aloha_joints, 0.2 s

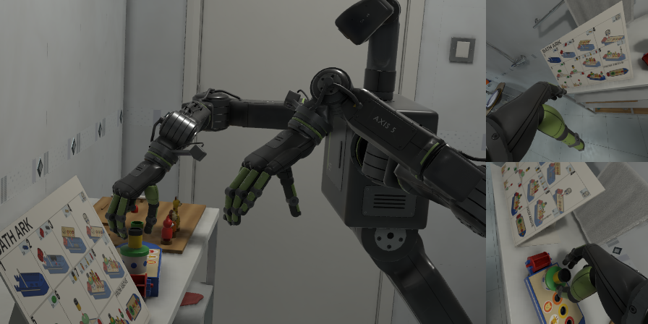R joints 88 16 -90 94 61 -65 51, 511 63 128, 0 0 -100, 84 55 0, 44, tips 15 17 125, 24 76 126, 6 76 125, -10 41 61, -22 40 55. L joints 99 104 -62 138 86 -94 52, 296 401 268, -1 0 -100, -94 -35 0, 96, tips 15 12 123, 21 -106 124, 4 -106 125, -13 -107 122, -28 -104 102. Torso joints 414. Base. Camera 456 1646 613, -10 -97 -21, -99 8 6
[1.720, 1.811, -1.082, 2.412, 1.497, -1.641, 0.906, 1.00, 0.015, 0.012, 0.123, 0.021, -0.106, 0.124, 0.004, -0.106, 0.125, -0.013, -0.107, 0.122, -0.028, -0.104, 0.102, 1.544, 0.286, -1.563, 1.647, 1.057, -1.134, 0.894, 0.46, 0.015, 0.017, 0.125, 0.024, 0.076, 0.126, 0.006, 0.076, 0.125, -0.010, 0.041, 0.061, -0.022, 0.040, 0.055, 0.414, 0.000, 0.000, 0.000]

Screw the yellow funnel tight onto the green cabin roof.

[1.731, 1.813, -1.097, 2.413, 1.493, -1.640, 0.905, 1.00, 0.015, 0.012, 0.123, 0.021, -0.106, 0.124, 0.004, -0.106, 0.125, -0.013, -0.107, 0.122, -0.028, -0.104, 0.102, 1.522, 0.326, -1.533, 1.564, 1.314, -0.971, 0.358, 0.45, 0.015, 0.017, 0.125, 0.024, 0.076, 0.126, 0.006, 0.076, 0.125, -0.010, 0.040, 0.065, -0.021, 0.039, 0.059, 0.415, 0.000, 0.000, 0.000]
